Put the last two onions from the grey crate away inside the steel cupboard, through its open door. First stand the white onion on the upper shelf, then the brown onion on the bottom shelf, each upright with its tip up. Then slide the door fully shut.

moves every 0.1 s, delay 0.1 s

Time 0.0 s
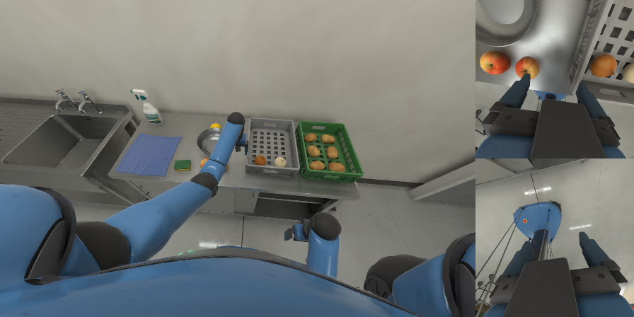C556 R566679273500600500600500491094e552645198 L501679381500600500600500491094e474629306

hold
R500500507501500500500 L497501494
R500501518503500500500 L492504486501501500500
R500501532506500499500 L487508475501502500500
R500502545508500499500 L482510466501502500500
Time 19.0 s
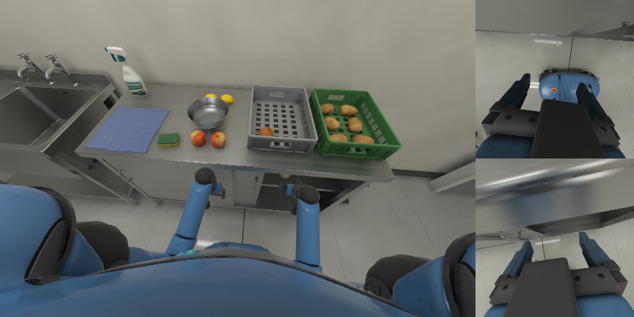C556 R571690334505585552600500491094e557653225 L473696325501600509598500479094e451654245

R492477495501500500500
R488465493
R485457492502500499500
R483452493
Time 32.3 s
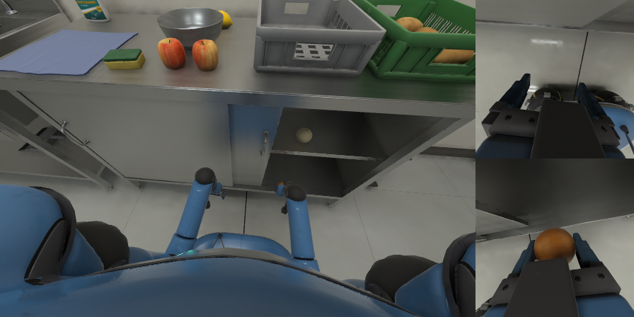C556 R564701336505588548600500490072e559654228 L473695325502600509598500479094e451655245

hold
L500501500
hold
hold
hold
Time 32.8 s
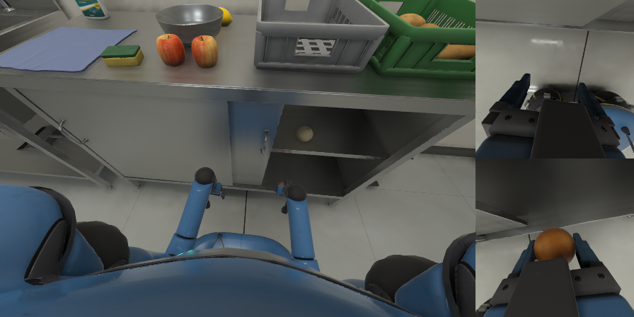C556 R564701336505588548600500490072e559654228 L473695325501600509598500479094e451654245

R503507507499500500500
R507516517498500500500
R511525527496500500500
R514530534496500501500
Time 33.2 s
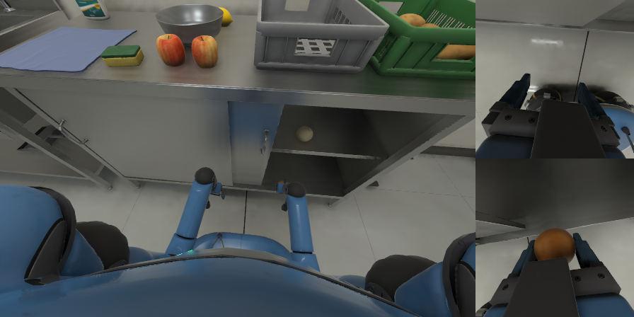C556 R567708343505589545600500490072e559654237 L473695325501600509598500479094e451654245

R515532538496499501500
R515532540496499500500
R513529543496500500500
R512525544497500500500
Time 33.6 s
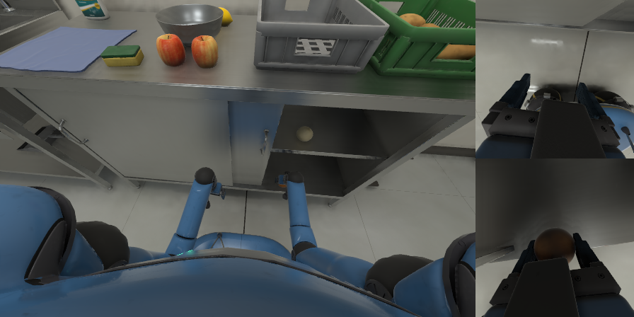C556 R573722361504592539600500491072e562651260 L473695325501600509598500479094e451654245

R509519541498500500500
R505513535
R503508528
R502505522
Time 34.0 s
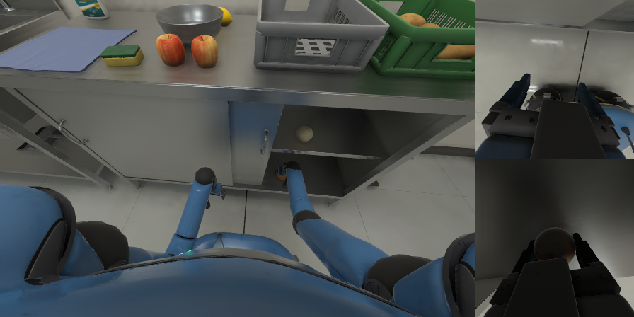C556 R576729377503593537600500491072e565642282 L473696325501600509598500479094e451654245

R501501512
R500499504
hold
hold
R499500499
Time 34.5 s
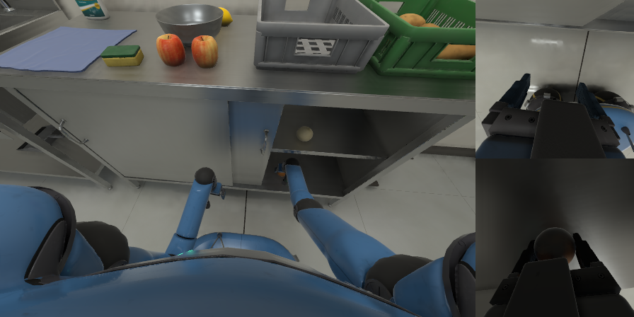C556 R576729380504593537600500491072e565639287 L473696325501600509598500479094e451654245

R500502499
R500504500
R500505500
R500504500
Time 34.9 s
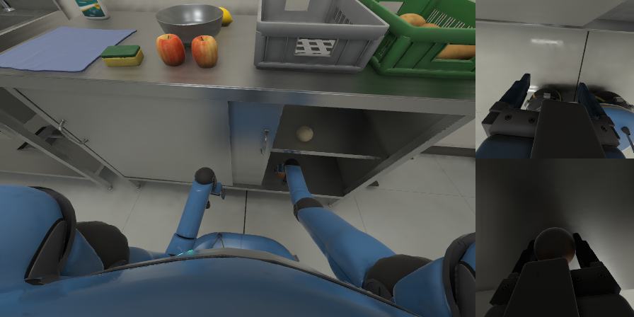C556 R576731380504593537600500491072e565639288 L473696325501600509598500479094e451654245

R500499500
hold
hold
hold
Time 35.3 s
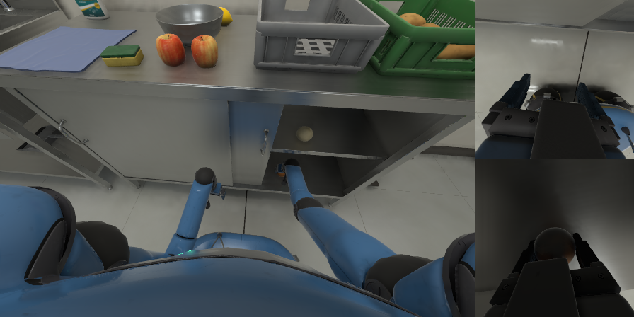C556 R576731380504593537600500491072e565639288 L473696325501600509598500479094e451654245

hold
hold
R500500500500500500523
hold
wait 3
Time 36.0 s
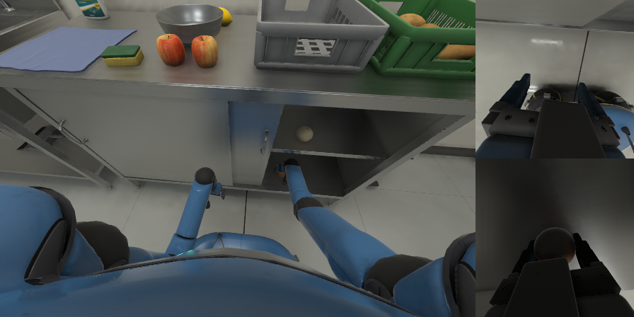C556 R576731380504593537600500491081e565639288 L473696325501600509598500479094e451654245

hold
hold
hold
R499498488
R497495475
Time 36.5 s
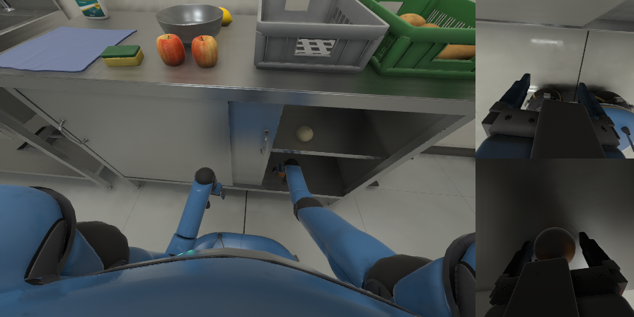C556 R576730380504593537600500491094e565641285 L473696325501600509598500479094e451654245

R496492465503500500500
R495488461506500500500
R490480459508501499500
R485469462510502499460
